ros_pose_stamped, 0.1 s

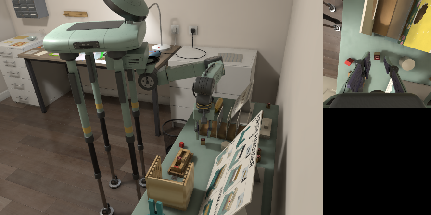R 496 -382 61, 0 7 -100, 100 -7 0, 36. Base. Camera 405 -1345 760, -8 86 -50, 100 5 -6
pose: {position: {x: 0.4959, y: -0.3817, z: 0.0612}, orientation: {x: -0.732, y: -0.680, z: -0.027, w: 0.025}}
gripper: {position: 0.0355}
base: {forward: 0.0000, left: 0.0000, turn_left: 0.000}

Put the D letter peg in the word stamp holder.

pose: {position: {x: 0.4953, y: -0.3826, z: 0.0492}, orientation: {x: -0.729, y: -0.683, z: -0.027, w: 0.025}}
base: {forward: -0.0002, left: 0.0000, turn_left: 0.000}
